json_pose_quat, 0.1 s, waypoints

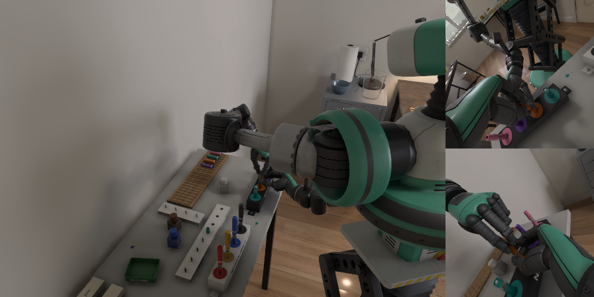R 458 200 73, 44 87 -21, 89 -45 1, 7, tips 17 36 124, 25 59 125, 7 58 125, -11 43 56, -22 42 51. L 463 203 110, 0 -1 -100, 71 70 -1, 1, tips 17 -38 124, 24 -54 126, 6 -55 125, -10 -42 57, -22 -42 52. Base. Camera -469 573 840, 82 -20 -54, -24 -97 0
{"right": {"position": [0.458, 0.200, 0.073], "rotation": [0.325, -0.662, -0.410, -0.536], "gripper": 0.007, "thumb": [0.017, 0.036, 0.124], "index": [0.025, 0.059, 0.125], "middle": [0.007, 0.058, 0.125], "ring": [-0.011, 0.043, 0.056], "little": [-0.022, 0.042, 0.051]}, "left": {"position": [0.463, 0.203, 0.110], "rotation": [0.000, 0.386, 0.923, -0.006], "gripper": 0.001, "thumb": [0.017, -0.038, 0.124], "index": [0.024, -0.054, 0.126], "middle": [0.006, -0.055, 0.125], "ring": [-0.010, -0.042, 0.057], "little": [-0.022, -0.042, 0.052]}, "base": [0.000, 0.000, 0.000]}

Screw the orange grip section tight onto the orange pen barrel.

{"right": {"position": [0.456, 0.200, 0.073], "rotation": [0.327, -0.661, -0.409, -0.537], "gripper": 0.000, "thumb": [0.019, 0.061, 0.113], "index": [0.022, 0.047, 0.120], "middle": [0.005, 0.044, 0.118], "ring": [-0.011, 0.043, 0.055], "little": [-0.022, 0.041, 0.051]}, "left": {"position": [0.463, 0.199, 0.109], "rotation": [-0.001, 0.762, 0.648, -0.004], "gripper": 0.000, "thumb": [0.017, -0.053, 0.118], "index": [0.022, -0.046, 0.122], "middle": [0.005, -0.047, 0.121], "ring": [-0.010, -0.043, 0.056], "little": [-0.022, -0.042, 0.051]}}
